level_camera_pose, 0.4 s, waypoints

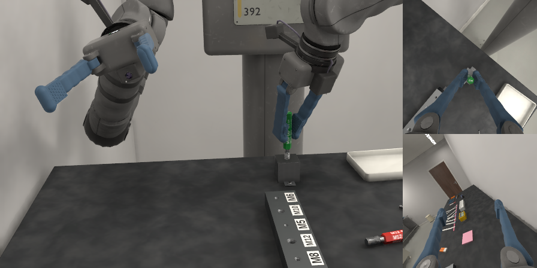R -133 151 608, -8 7 -99, -93 34 10, 124. L 141 328 877, -22 92 34, 85 1 53, 11. Camera 421, -1 35 94, 100 4 0
R467538402492507401407534510124 L535582469478592534585501553011

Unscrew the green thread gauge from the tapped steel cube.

L535582469460591507517500599000
